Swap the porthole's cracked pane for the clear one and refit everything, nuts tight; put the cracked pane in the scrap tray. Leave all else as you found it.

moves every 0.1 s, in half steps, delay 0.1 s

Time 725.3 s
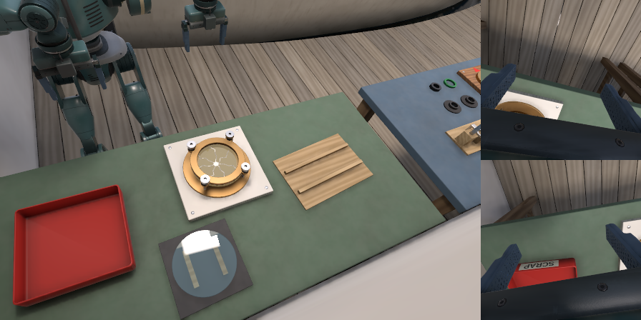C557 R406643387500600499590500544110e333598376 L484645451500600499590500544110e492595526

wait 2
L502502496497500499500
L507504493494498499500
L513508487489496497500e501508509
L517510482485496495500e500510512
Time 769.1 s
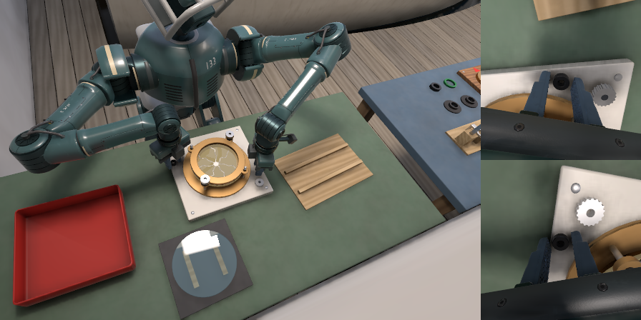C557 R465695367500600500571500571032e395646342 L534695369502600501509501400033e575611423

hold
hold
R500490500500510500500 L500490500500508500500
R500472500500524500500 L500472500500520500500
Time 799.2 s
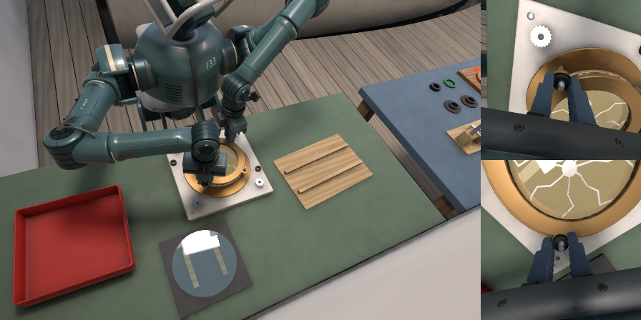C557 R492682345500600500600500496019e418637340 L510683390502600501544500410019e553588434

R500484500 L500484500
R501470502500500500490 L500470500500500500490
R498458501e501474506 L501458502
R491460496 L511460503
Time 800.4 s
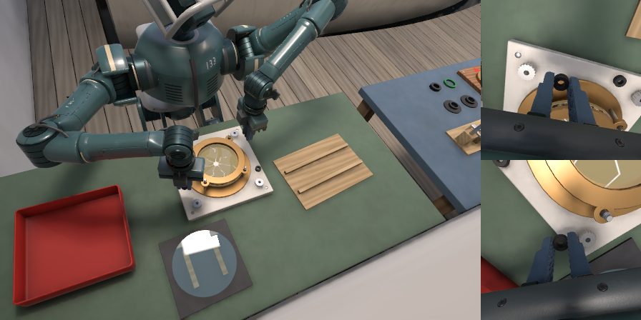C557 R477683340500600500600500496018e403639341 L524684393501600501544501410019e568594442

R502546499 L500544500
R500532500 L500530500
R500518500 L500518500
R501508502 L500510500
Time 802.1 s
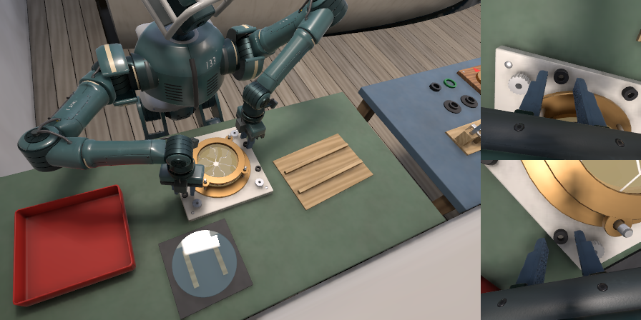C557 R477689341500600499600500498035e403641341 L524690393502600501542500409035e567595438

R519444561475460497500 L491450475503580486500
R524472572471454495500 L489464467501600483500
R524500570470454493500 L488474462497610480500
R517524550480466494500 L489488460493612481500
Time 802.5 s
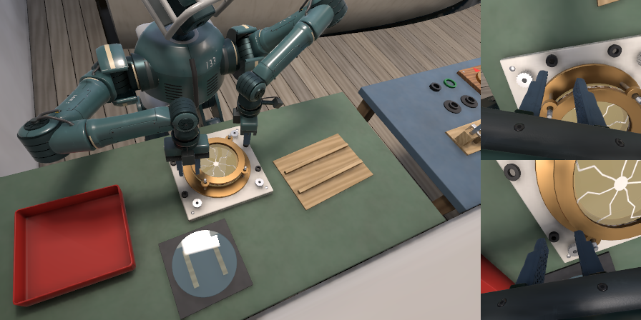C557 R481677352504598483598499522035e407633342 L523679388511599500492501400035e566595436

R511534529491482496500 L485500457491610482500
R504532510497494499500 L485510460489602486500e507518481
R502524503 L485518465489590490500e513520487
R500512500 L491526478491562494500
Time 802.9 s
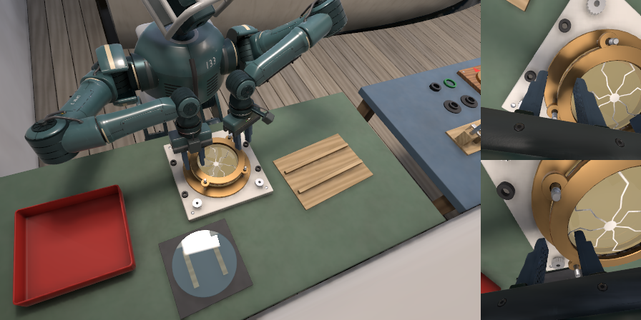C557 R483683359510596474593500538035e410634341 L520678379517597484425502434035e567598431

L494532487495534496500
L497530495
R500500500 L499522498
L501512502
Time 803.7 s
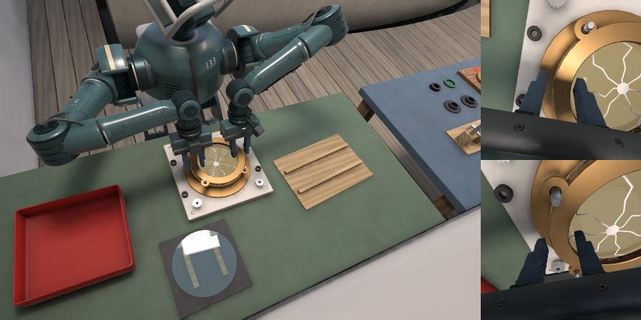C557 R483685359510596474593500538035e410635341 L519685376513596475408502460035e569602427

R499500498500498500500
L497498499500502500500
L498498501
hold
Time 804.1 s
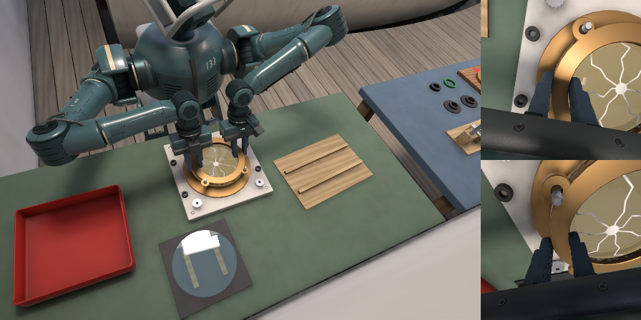C557 R483685359511596475592500539022e410635341 L518685376513596475408502460022e569602427

R499496498 L498496501
R499490498e495488503 L498490501
R499480498 L498478501
R499468498 L499466503500504500500
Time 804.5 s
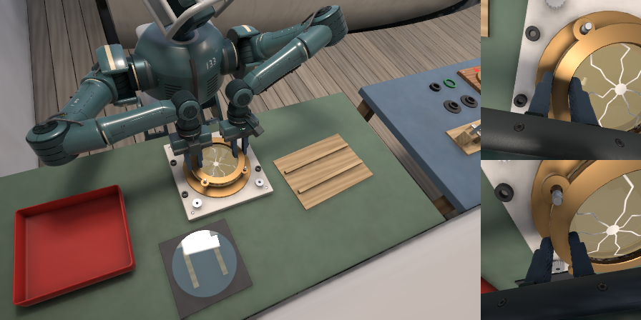C557 R483684359510596475592500539022e410634341 L518685376513596475409502460022e568602427

R499458498 L499456503
R499450498 L499450503
R504454500 L506454501
R514462500 L514462503
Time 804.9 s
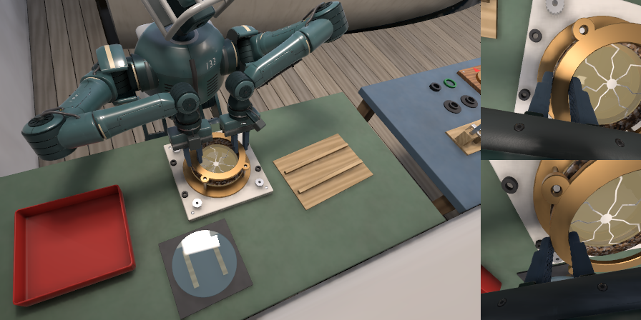C557 R483677359511596475592500539022e409631343 L518678376513596476409502460022e569600430

R542478500 L543476504
R574490501 L576488505e551522551
R601498503 L605496506e563534564
R614500505 L617498507
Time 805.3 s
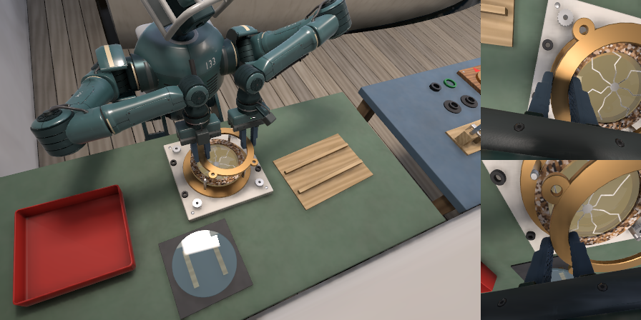C557 R491672359510596475592500538022e418627343 L526673376513596476408502460022e575602437

R616500505 L621500509500502500500
R616500505 L623500508
R616502505 L623502508
R614504505 L620504508
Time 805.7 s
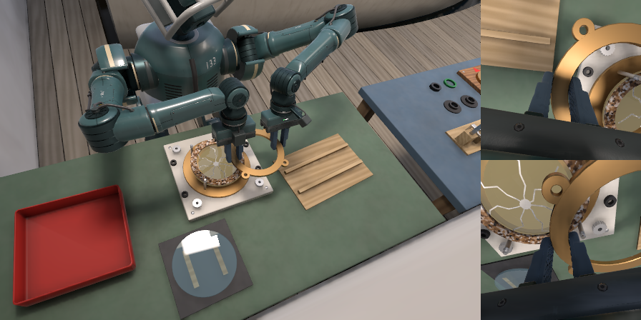C557 R515672360510596475593500538022e440626347 L549673377512596475408502461022e587612450

R606516505 L614516509e535568549
R598528503 L607528509501500497500e528562541
R591540502 L599540507e525564532
R588544502499498498500 L597546508
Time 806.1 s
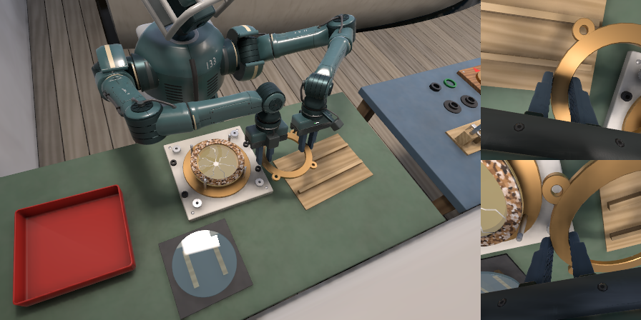C557 R537676361510596475593500538022e460629356 L571676378512596475408501461022e594625460

R585546504 L595548509
R574540501 L591546507
R543522497 L565532507
R513506494499498498500 L535514504
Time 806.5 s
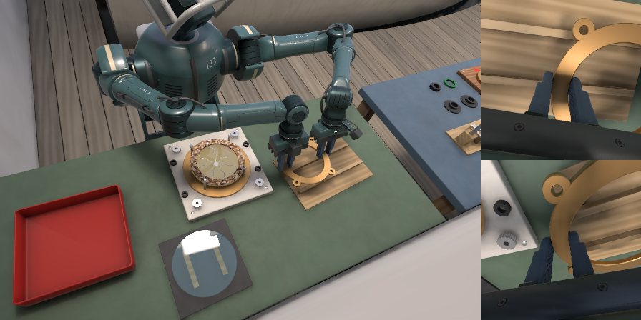C557 R555685362510596475593500538022e475637368 L589686379511596475408501461022e597635466

L517500504
hold
hold
B500504500
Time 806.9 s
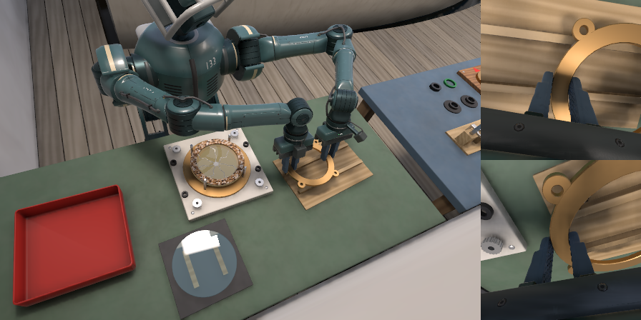C557 R558687362511596474592499538022e477638370 L591688379511596475408500461022e598636466

B500512500
R491494494 B500519500
B500522500
B500518500
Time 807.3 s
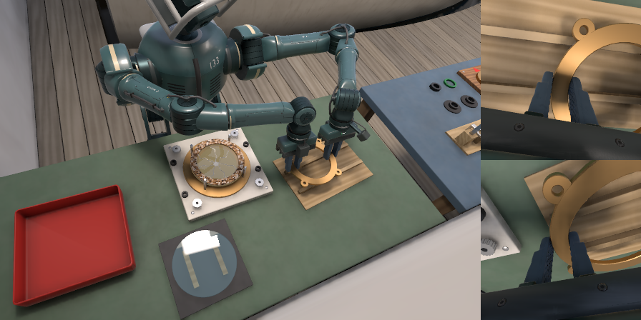C557 R562687364512596474592499538022e481638371 L595687380511596475408500461022e601636468

hold
hold
hold
hold
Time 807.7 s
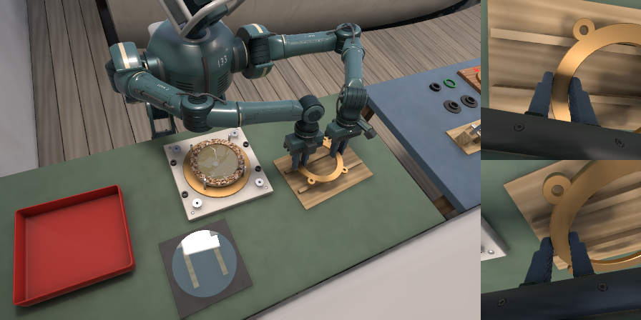C557 R566687366511596474592499538022e485638373 L600688382510596475408500461022e606636470

hold
hold
hold
R496506498500500500500 L496504498500500500500
R494514494 L491510494
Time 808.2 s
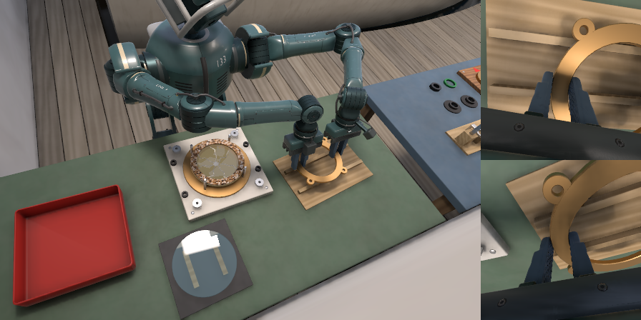C557 R566687366512596474592499538022e485638373 L599688382510596475408500461022e605636470

R491522489 L485518488
R490526487 L483520484
R492526491 L484518486
R497522495 L488514491
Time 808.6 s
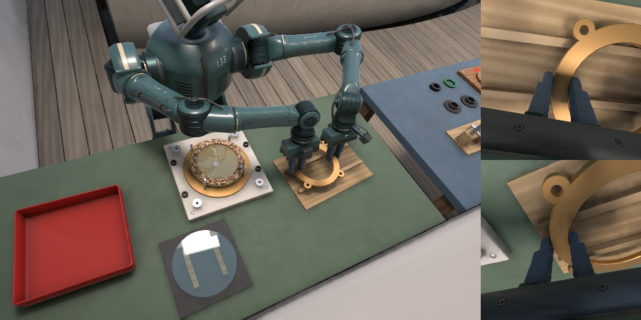C557 R564691363511596474593499538022e483640370 L597692380511596476408501461022e606636467

R501514502 L491508496
R502510503 L493504500
hold
hold
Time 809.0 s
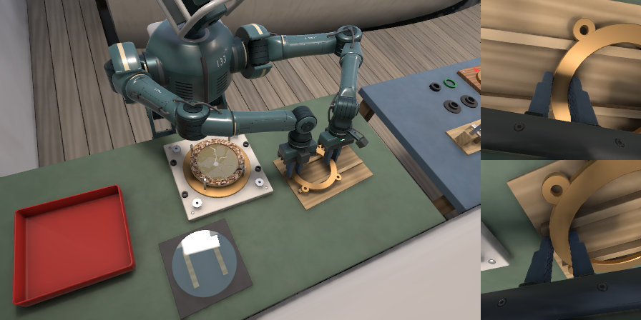C557 R563694362511596474593500538022e483641369 L597695379512596475408501460022e606636466

hold
L494500499
L494502499
hold
L494502499
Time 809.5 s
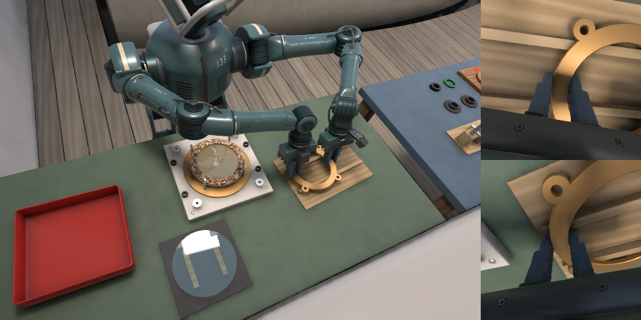C557 R563694362510596473593500538022e483641370 L597695379511596475408501460022e606637466

hold
hold
R500498500500500500500 L500498500500500500500
hold
hold
hold
L500496500
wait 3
R500500500500500500538 L498500501500500500510
R502502503502500499500 L496502500500502500500
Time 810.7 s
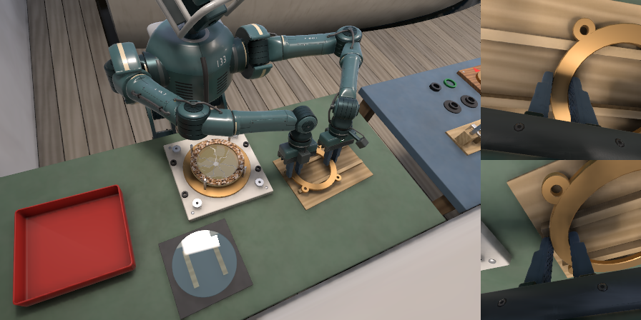C557 R563694362510596473593500538022e483641370 L597695379511596475408501460022e606637466

R503504505
R502506503502498499500 L497504499501502502500
hold
hold
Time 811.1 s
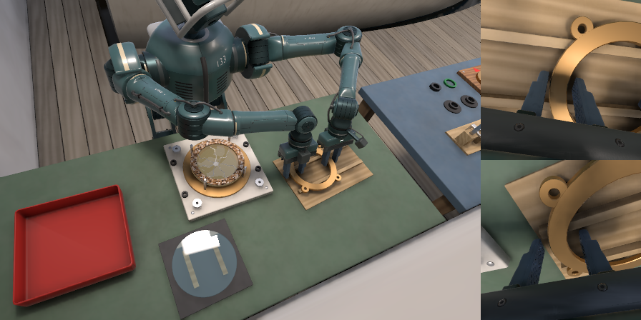C557 R564695363511596474592499538050e483642370 L596695379511596475408500461032e606637466

hold
hold
R498496501 L498498501
R498486504 L498486504
R493474504 L493472504500498500500
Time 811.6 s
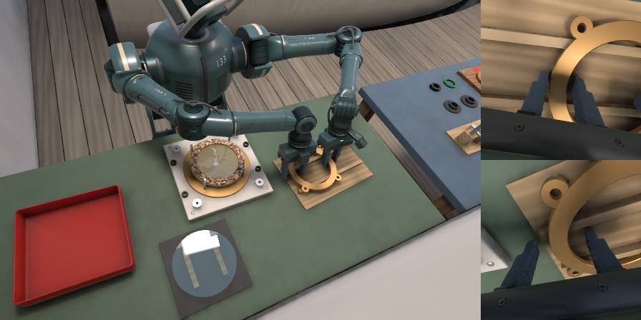C557 R563694363511596474592499538060e483642369 L596695379510596476408500462032e606637466

R477464498502502499500 L476462499501494502500
R457460484503504501500 L452458487504488502500
R432464462507508503500 L424464469507480503500
R416474448508510505500 L407470457509474504500e473442411
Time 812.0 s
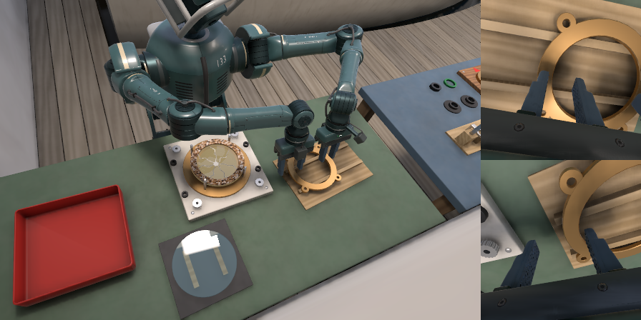C557 R557687361511596475593499537060e479637366 L589687378511597478410500456032e605634464

R406480440509510504500 L401478451510472505500e462442401
R406480440508510502500 L397478448510470508500e455448401
R406482440507512503500 L397480448510470508500e450458404
R406482440508512505500 L397478451510470508500e443464408
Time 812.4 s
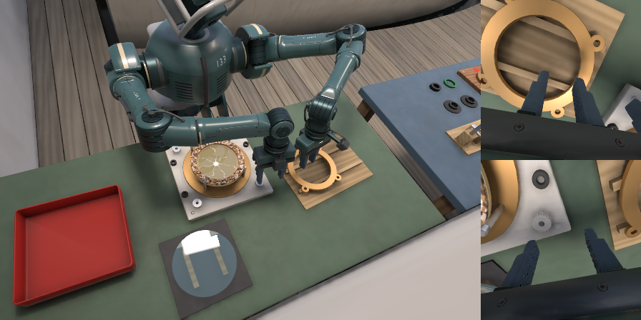C557 R538683349507598481596499529060e462635354 L569683368511599487421501438032e598622444

R406482440509510504500 L398478450507472507500e440472415
R406480440509510504500 L398478450506472510500e435478418
R408480442508510502500 L397478451506470510500
R408482442508510502500 L398478453508470509500
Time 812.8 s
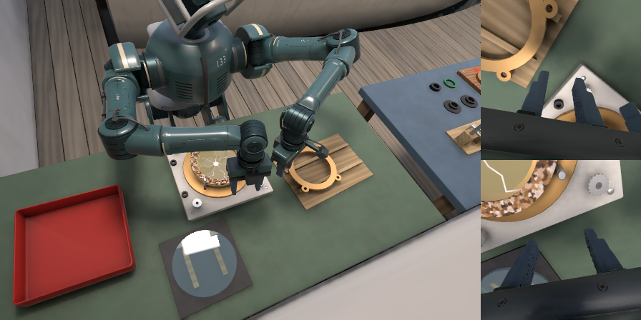C557 R519679337504599486598499522060e444634347 L548678358508600495436501423032e585616426

R406482440508510502500 L397480456506470510500
R406482440509510504500 L404482470505470508500
R409480441508512505500 L412486505501468506500
R408480442508512502500 L420492542500464504500
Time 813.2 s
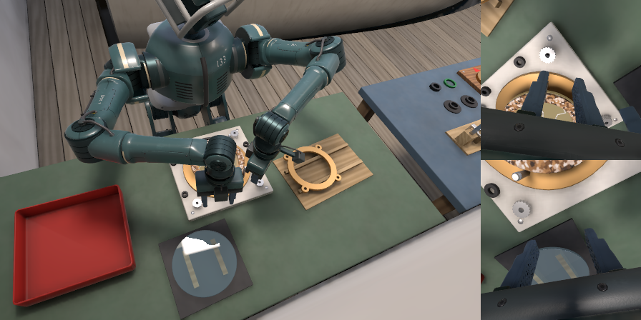C557 R499675325502600492599499514060e428635344 L527674350503600501455502411032e571614412

R408480442508510502500 L425498573499460503500
R409480444508514502500 L431500585501460502500e486456530
R419482456506526501500 L432500592501460502500
R429486476506544501500 L433500593501458502500
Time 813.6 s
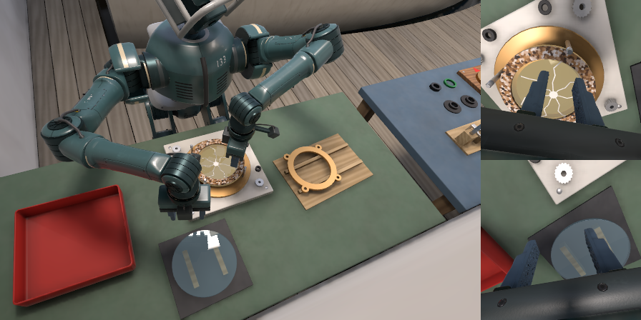C557 R480671313501600498600499505060e416635345 L512674365502600501481501402032e566607414

R445490506503570501500e451492512 L433504593500460500500
R458492531501594502500e450488515 L440512585500464500500
R465492543498608501500e451488516 L455530563501472502500
R469494545501610502500e454494517 L472546539501482502500
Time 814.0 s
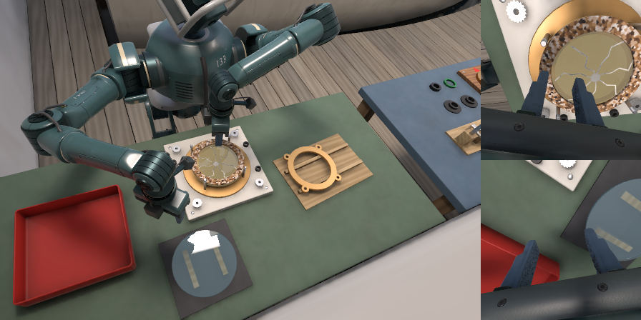C557 R469669316500600500588499452060e405634347 L500676383502600500508500400032e560598420

R470494547501612502500e457494517 L489552516
R469494548501612502500e458492519 L496544505
R469492548500612500500e459490521 L500530500
R470492547500612500500e460488523 L500518500
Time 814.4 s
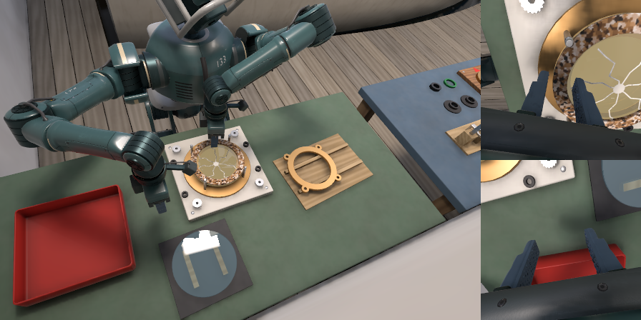C557 R463668325500600499528500404060e396632351 L497685387501600500513500401032e557598418

R469494545500612500500
R470494542501604502500
R478496533501580502500
R486496523500554500500
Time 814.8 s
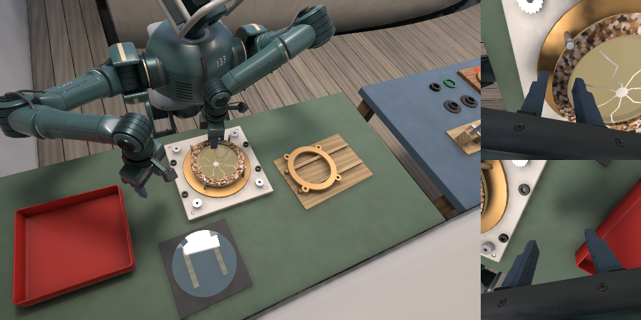C557 R457666335500600499455499411060e388631355 L497687387501600500513500401032e556598417

R495498510500528500500
R498500504
hold
hold
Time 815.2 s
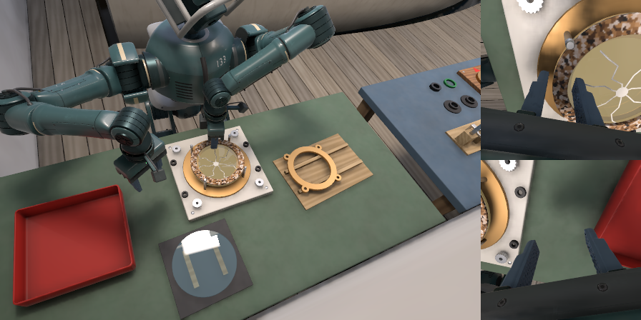C557 R455666337500600499439499421060e386630356 L497687387501600500513500401032e556598417

L503502498
L506502499
L509500499
L509500499
hold
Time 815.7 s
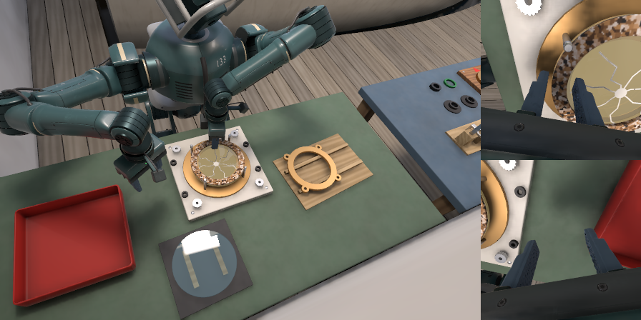C557 R455666337500600500440499420060e386631356 L498687387501600500513500401032e557598418

hold
hold
L500500500500500500480
hold
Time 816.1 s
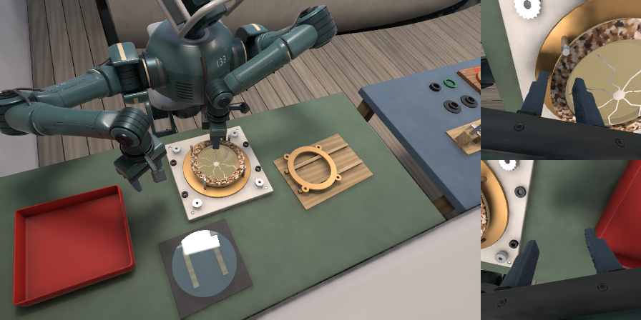C557 R455666337500600500440499420060e386631356 L499687386501600500513500401031e558598418

hold
hold
hold
hold
R500500500500508500500 L500498500500500500495
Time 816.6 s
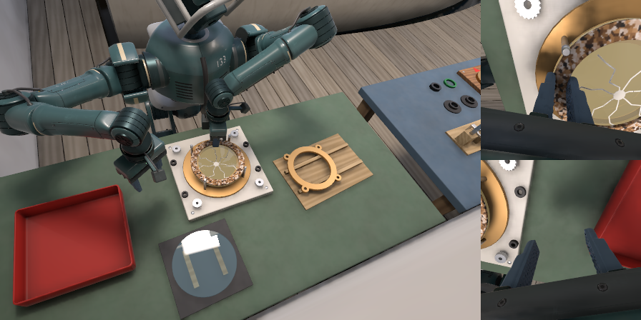C557 R455666337500600500440499420060e386631356 L499687387501600500513500401015e558598418

R498500501500522500500 L500494500
R498500504500546500500 L500484500
R496498509500574500500e494488509 L500474500
R495498510500592500500e490486511 L500462500
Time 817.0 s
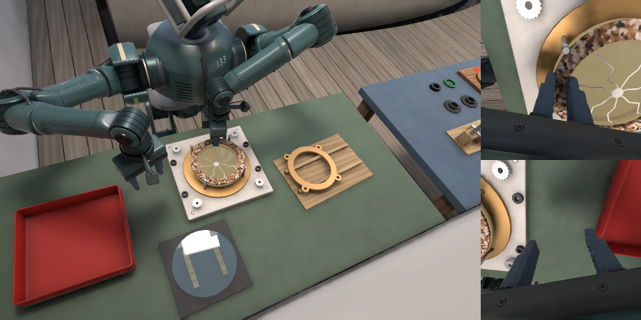C557 R455666337500600500423500437060e386630357 L499684386501600500513500401015e558598418

R493498511500600500500e490488511 L501454502
R493500511500604500500e492492510 L500450500
R494500513500606500500e492492510 L500452500
R496498512500604500500e492490510 L507464500
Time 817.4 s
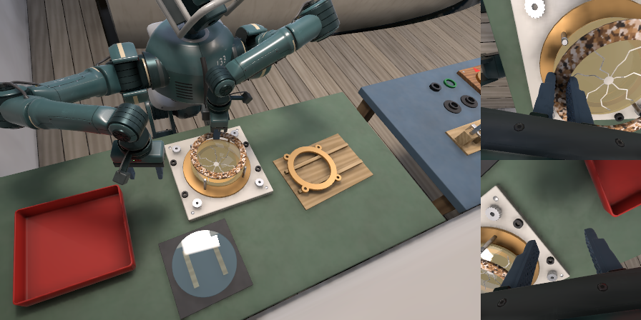C557 R454666340500600500400500503060e384628359 L499675386501600500513500401015e559596422

R495498510500604500500e492490510 L519480500
R495500510501604502500e492490510 L543494501
R493500511501602502500e493488511 L575500503
R495500510500586500500 L599502504
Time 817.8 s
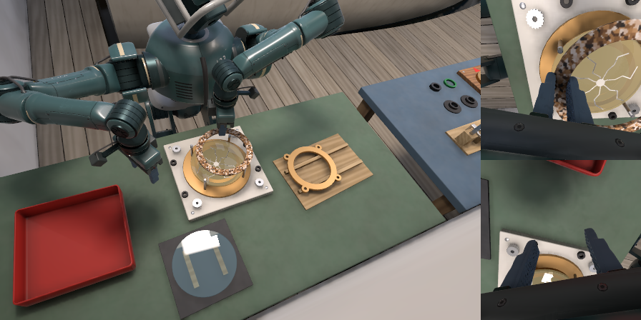C557 R452666342500600501428500570060e382626361 L505671387501600500513500401015e563596425

R497498507498562501500 L611506504
R499500503500536500500 L613506503
R501500502500516500500 L615504504501498497500
L614504505
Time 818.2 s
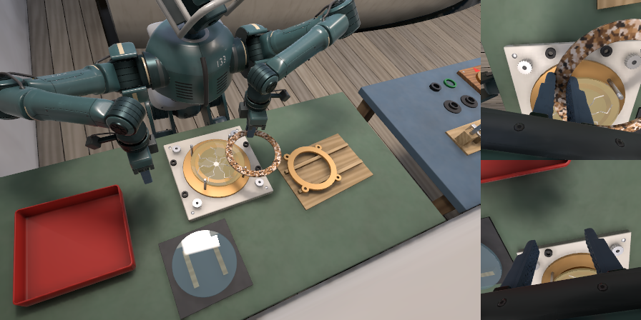C557 R452666343500600500461500592060e381625362 L527672388500600501513501401015e579601436

L614506505
L611514504
L604524504
L595534505e535538542
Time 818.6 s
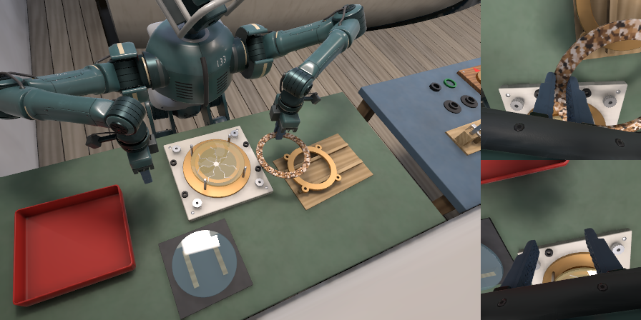C557 R452666343500600500461500592060e381625362 L550674389501600501514501401015e592610448

L589542503e533546534
L586546503e535558530
L584546502501500497500e531558528
L572540502e526554524
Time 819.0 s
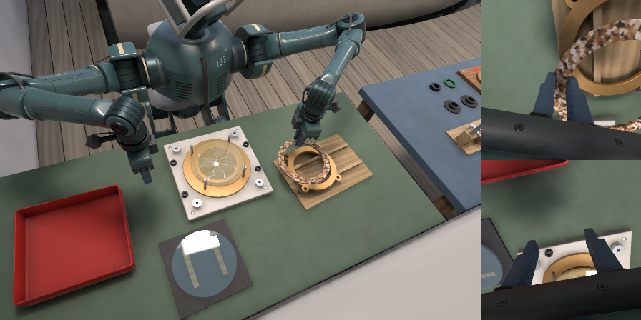C557 R452666343500600500461500592060e381625362 L568683389501600501513501401015e599620455

L552528503e518540517
L532516502
L512506500
hold
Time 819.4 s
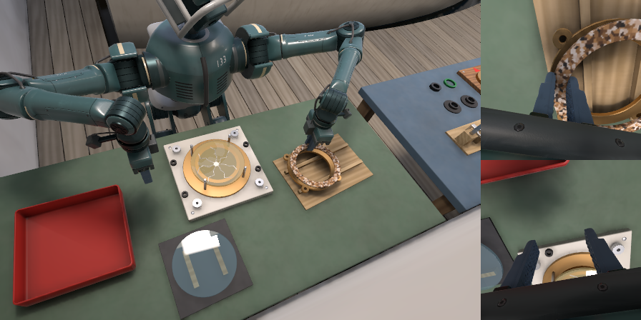C557 R452666343500600500461500592060e381625362 L578688390501600501513501401015e603629459

hold
hold
L498506501
L498514504
L498522504
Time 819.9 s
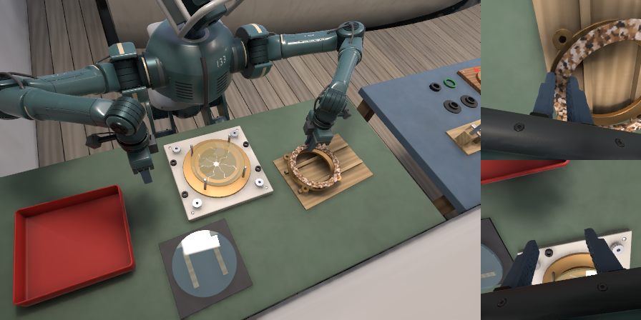C557 R452666343500600500461500592060e381625362 L577689390502600501513501401015e603629459

L498524504
L499520503
L501512502
hold
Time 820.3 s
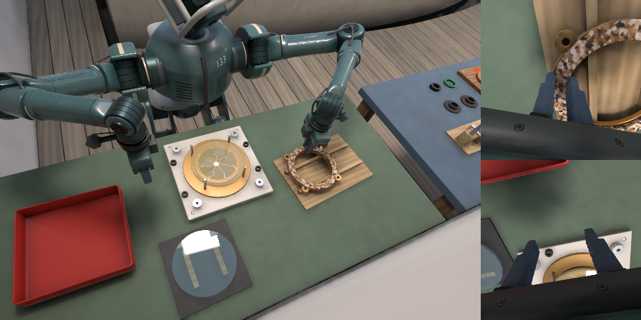C557 R452666343500600500461500592060e381625362 L577692390501600501513500401015e604630459

L500506500
R500500500
hold
L500500500
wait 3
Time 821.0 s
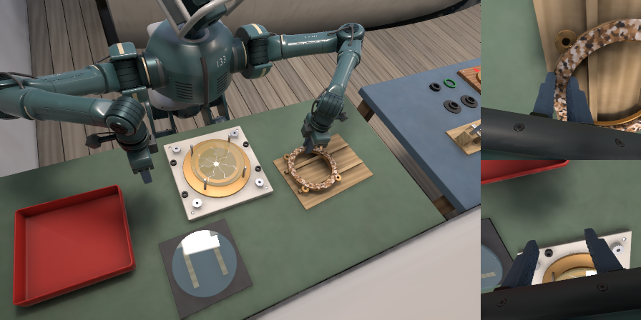C557 R452666343500600500461500592060e381625362 L577692390501600501513501401015e604631459

L500502500500500500540
L500504500500500500540
L500506500500500500539
hold
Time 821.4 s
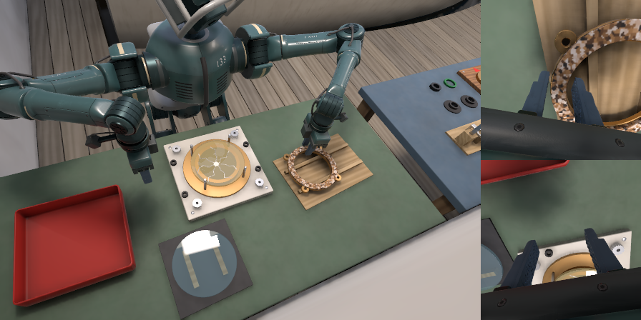C557 R452666343500600500461500592060e381625363 L577693390501600501513501401035e604631459

hold
hold
hold
hold
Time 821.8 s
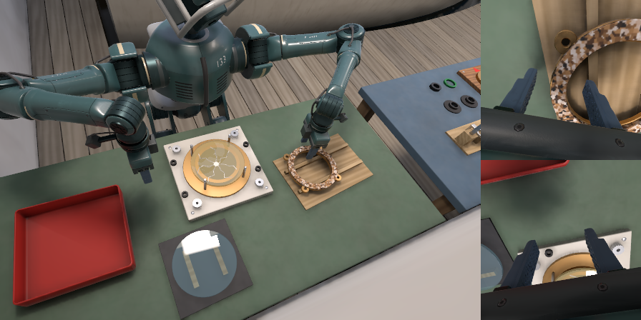C557 R452666343500600500461500592060e381625363 L577693390501600501513501401060e604631459

hold
L500490500
L500478500
R501500502 L489464490
R505502504 L476456480
R510504505502500499500 L455460457
